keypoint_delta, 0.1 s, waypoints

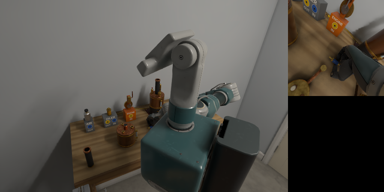R 53 706 817, -11 99 -7, -57 0 82, 15, tips 17 26 106, 17 68 107, 6 44 74, -10 41 66, -21 39 59. Base. Camera 701, 0 49 87, 100 0 0

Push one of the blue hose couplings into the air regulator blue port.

R500503501504500495499500503t500500501i500501501m500500500r500500500l500500500 B500500500
